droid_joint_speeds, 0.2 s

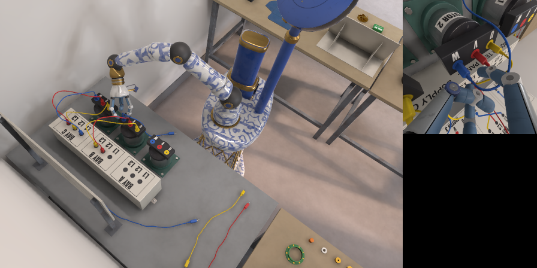R joints 81 45 8 75 39 81 -122, 349 -441 189, 60 41 -68, 56 39 73, 34, tips 0 29 102, 20 12 146, -20 11 147. Torso joints 512. Base. Camera 963 143 1488, -47 -13 -87, -42 91 8

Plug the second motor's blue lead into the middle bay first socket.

[0.11, 0.01, -0.05, -0.32, -0.09, 0.34, 0.10, 0.76, 0.000, 0.000, 0.000, 0.000, 0.000, 0.000, 0.000, 0.000, 0.000, 0.000, 0.000, 0.000, 0.00]
